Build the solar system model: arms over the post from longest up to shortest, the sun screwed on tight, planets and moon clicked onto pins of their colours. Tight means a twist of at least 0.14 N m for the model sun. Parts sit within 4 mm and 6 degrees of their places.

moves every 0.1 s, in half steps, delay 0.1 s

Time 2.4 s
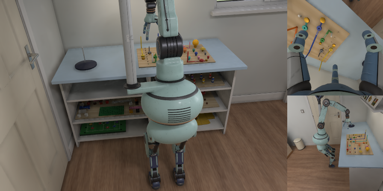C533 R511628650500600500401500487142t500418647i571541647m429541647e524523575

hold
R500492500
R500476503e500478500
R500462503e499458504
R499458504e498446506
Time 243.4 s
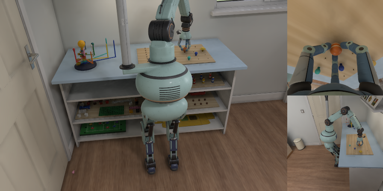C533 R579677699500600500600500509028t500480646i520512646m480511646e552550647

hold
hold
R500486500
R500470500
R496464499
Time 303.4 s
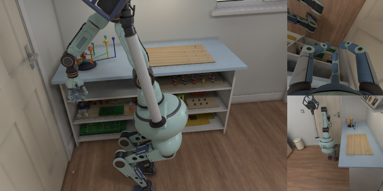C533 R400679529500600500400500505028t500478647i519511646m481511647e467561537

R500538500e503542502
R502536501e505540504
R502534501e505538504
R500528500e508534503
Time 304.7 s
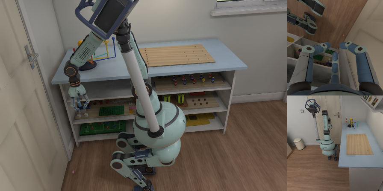C533 R400694530500600501400500505028t500478647i519511646m481511647e467575538

R471586540512498501500
R463602547516498505500
R462610552519498504500
R464616550521498505500
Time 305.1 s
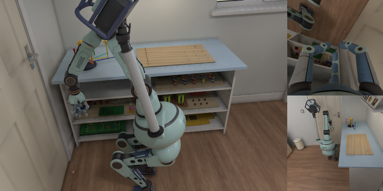C533 R393714540499599510400498504028t500478647i519511646m481511647e444585538

R466618547521498505500
R468622544521496505500
R472622542519496504500
R476624537512496504500
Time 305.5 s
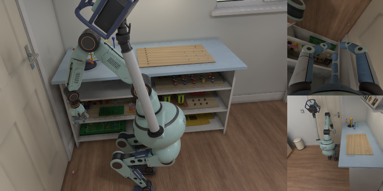C533 R387737550497597523400496502028t500478647i519511646m481511647e427597537

R479624532506496505500
R482626529504496505500
R485628524501496506500
R491630519501496506500
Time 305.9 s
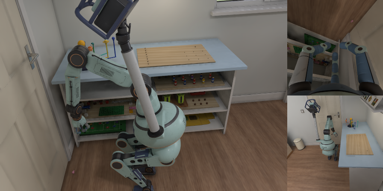C533 R383768558494596529400494498028t500478647i519511646m481511647e406626540

R495634514501496506500
R500632510500496507500
R505632506500494507500
R510632503500494507500
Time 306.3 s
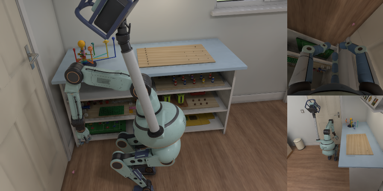C533 R383793560491595529400492496028t500478647i519511646m481511647e400647542

R517632500501496508500
R524628498501496508500
R529630494500496507500
R536626491500496507500
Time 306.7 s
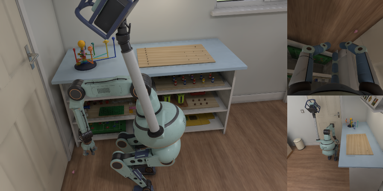C533 R387822561486595529401488493028t500478647i519511646m481511647e398675542

R543626489500496507500
R540614489500496507500
R540604489
R529576491
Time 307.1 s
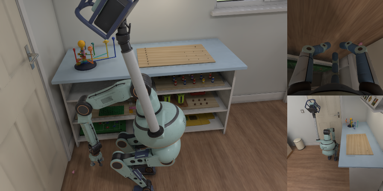C533 R396848559482594529402484490028t500478647i519511646m481511647e405702541

R519552494499498502500
R508526499
R503508500
hold
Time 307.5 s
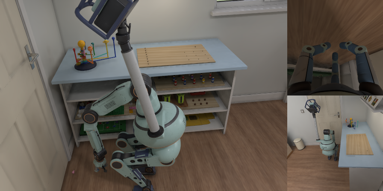C533 R400861558481594528402483489028t500478647i519511646m481511647e411714540

hold
B501500500
B507500500
B519501500
B533502499
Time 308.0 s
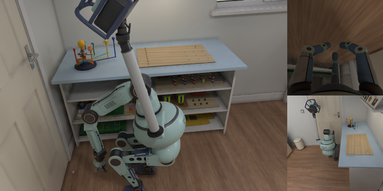C533 R399860558480594528402483489028t500478647i519511646m481511647e410714540

B546503499
B554504499
B559504499
B560504499
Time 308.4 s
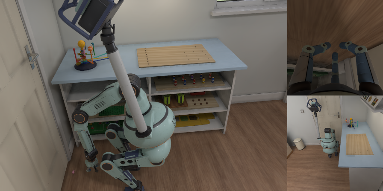C533 R381861558481594528402483490028t500478647i519511646m481511647e392714541

B560504500
B555503500
B546503499
B535502499
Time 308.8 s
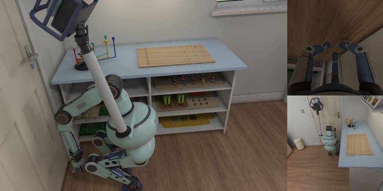C533 R355861559481594528402483490028t500478647i519511646m481511647e366714542

B522501500
B508500500
hold
hold
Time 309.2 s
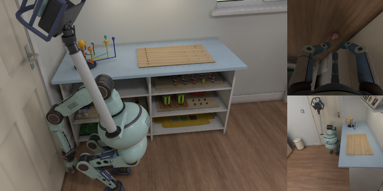C533 R344861560481594528402483490028t500478647i519511646m481511647e355714542

hold
hold
hold
R497518500
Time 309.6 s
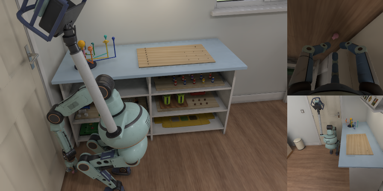C533 R345861560481594528402483490028t500478647i519511646m481511647e356714542

R495538504
R494552505
R494558505
R493554507
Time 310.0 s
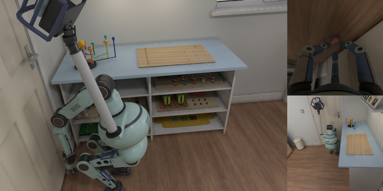C533 R343869561481594528402483490028t500478647i519511646m481511647e360721542

R491544509
R494532508
R495522506
hold
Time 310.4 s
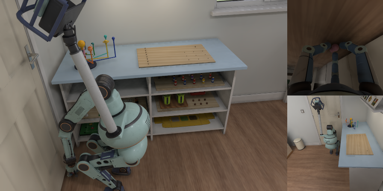C533 R342878562481594528402483490028t500478647i519511646m481511647e370732543

hold
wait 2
R498502499t500504501i497498501m505497500
hold
Rt500505500i496497500m505497499
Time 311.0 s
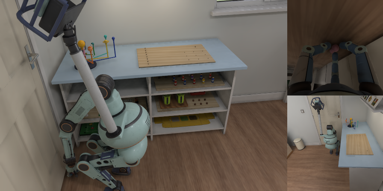C533 R342878562481594528402483490027t500479646i519511647m482511647e371733543

Rt500506499i495497499m505497499
Rt500506500i495497500m505497500
Rt500501500i499499500m501499500
Rt500505497i493496496m507496496
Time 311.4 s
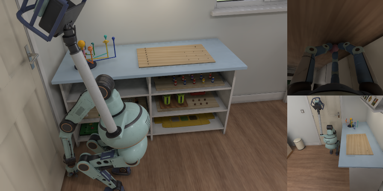C533 R342878562481594528402483490017t500484647i514509648m486508648e371733543

Rt500510495i487492492m513492492
Rt500513493i484490489m516491489
Ri485491491
Rt500510495i487492493m513493493
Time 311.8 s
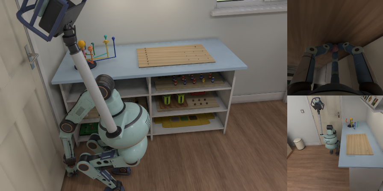C533 R342878562481594528402483490014t500484646i513508646m488507646e371734543

Rt500508497i490494495m510495495
hold
R500498500t500509495i488492493m512493493
R500490500t500511495i487491492m513492492
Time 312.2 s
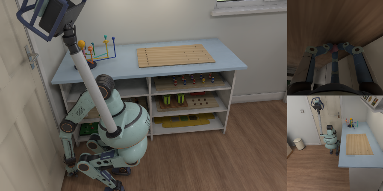C533 R342878562481594528402483490014t500484646i513508646m488507646e371734543

R503480500t500510495i488492493m512493493
R507470497t500508496i490493494m510495494
R509462494
R515452493t500509496i489493494m511494494
